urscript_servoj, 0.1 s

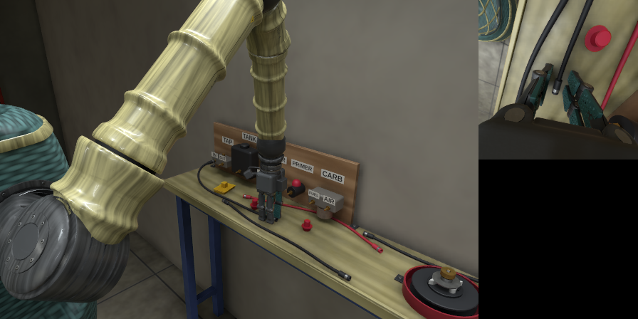R joints 139 10 9 111 -26 -32 118, 699 -211 20, 0 0 -100, 100 -9 0, 30. Torso joints 535. Camera -135 -634 565, 79 50 -36, 53 -85 -2
servoj([2.4185, 0.1718, 0.1577, 1.9292, -0.4558, -0.5528, 2.0597])
rq_move(186)
set_torso([0.535])

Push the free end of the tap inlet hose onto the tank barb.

servoj([2.4129, 0.1669, 0.1645, 1.9276, -0.4587, -0.5507, 2.0527])
rq_move(200)
